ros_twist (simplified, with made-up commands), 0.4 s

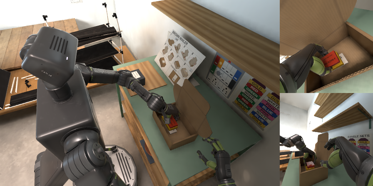R 483 -292 966, -5 91 -41, 57 36 74, 48, tips 15 15 124, 23 78 125, 6 78 125, -10 40 66, -21 39 59. L 489 -53 829, 2 0 -100, -100 4 -2, 44, tips 15 -18 124, 24 -76 126, 6 -76 125, -10 -43 56, -22 -42 51. Base. Camera 131 -437 1611, 26 62 -74, 92 -40 -1

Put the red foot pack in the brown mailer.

right_twist: {linear: {x: 0.062, y: -0.027, z: 0.046}, angular: {x: 0.60, y: 0.19, z: -0.27}}
right_gripper: {position: 0.048}
right_thumb: {thumb_x: 0.000, thumb_y: 0.000, thumb_z: 0.000}
right_index: {index_x: 0.000, index_y: 0.000, index_z: 0.000}
right_middle: {middle_x: 0.000, middle_y: 0.000, middle_z: 0.000}
right_ring: {ring_x: 0.000, ring_y: 0.000, ring_z: 0.000}
right_little: {little_x: 0.000, little_y: 0.000, little_z: 0.000}
left_twist: {linear: {x: 0.000, y: 0.000, z: 0.000}, angular: {x: 0.00, y: 0.00, z: 0.00}}
left_gripper: {position: 0.029}
left_thumb: {thumb_x: 0.000, thumb_y: 0.000, thumb_z: 0.000}
left_index: {index_x: -0.004, index_y: 0.002, index_z: -0.002}
left_middle: {middle_x: 0.001, middle_y: 0.003, middle_z: -0.001}
left_ring: {ring_x: 0.000, ring_y: 0.000, ring_z: 0.000}
left_little: {little_x: 0.000, little_y: 0.000, little_z: 0.000}
cmd_vel: {linear: {x: 0.000, y: 0.000}, angular: {z: 0.000}}
